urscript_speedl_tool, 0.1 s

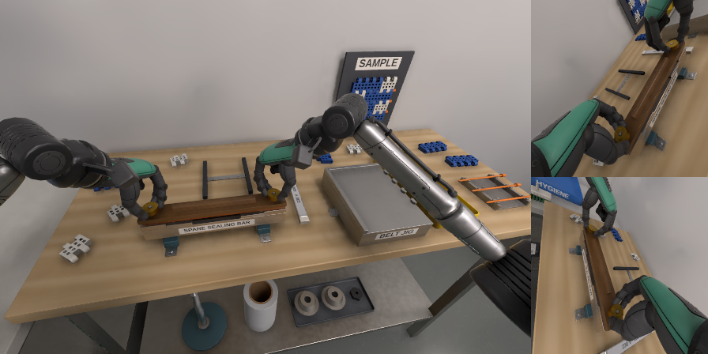R 27 348 380, 0 100 -1, -84 1 54, 20, tips 17 29 124, 24 64 125, 5 65 125, -10 43 56, -22 42 51. L -217 352 332, 0 100 0, -31 0 -95, 21, tips 15 -29 124, 24 -63 125, 7 -65 125, -10 -42 56, -22 -42 51. Base. Head -12 31. Camera 1298, 2 63 78, 100 -3 0

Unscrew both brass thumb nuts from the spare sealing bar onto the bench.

speedl(in_tool([0.000, -0.001, -0.010, 0.00, 0.00, -1.82]), a=5) # right
rq_move(241) # right
set_thumb([0.000, 0.000, 0.000]) # right
set_index([0.000, 0.000, 0.000]) # right
set_middle([0.000, 0.000, 0.000]) # right
set_ring([0.000, 0.000, 0.000]) # right
set_little([0.000, 0.000, 0.000]) # right
speedl(in_tool([0.000, -0.002, -0.010, 0.00, 0.00, -1.80]), a=5) # left
rq_move(240) # left
set_thumb([0.000, 0.000, 0.000]) # left
set_index([0.000, 0.000, 0.000]) # left
set_middle([0.000, 0.000, 0.000]) # left
set_ring([0.000, 0.000, 0.000]) # left
set_little([0.000, 0.000, 0.000]) # left
set_base([0.000, 0.000, 0.00])
set_head([0.00, 0.00])
